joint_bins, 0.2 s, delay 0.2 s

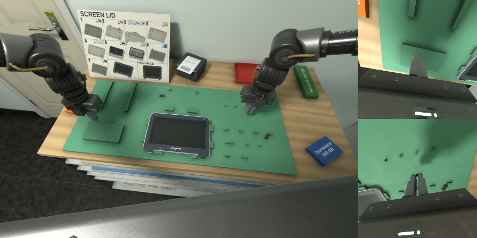R joints 97 45 -122 107 -63 -3 -17, 482 -346 66, 1 0 -100, -23 -97 0, 6. L joints 102 32 -127 103 -58 4 -35, 512 273 84, 0 0 -100, -23 -97 0, 0. Torso joints 813. Base. Head -7 58. Camera 119 -9 634, 53 -7 -85, -13 -99 0

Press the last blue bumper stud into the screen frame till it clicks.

129 107 128 149 128 120 168 0 130 128 128 129 127 129 129 0 125 128 128 128 128 128
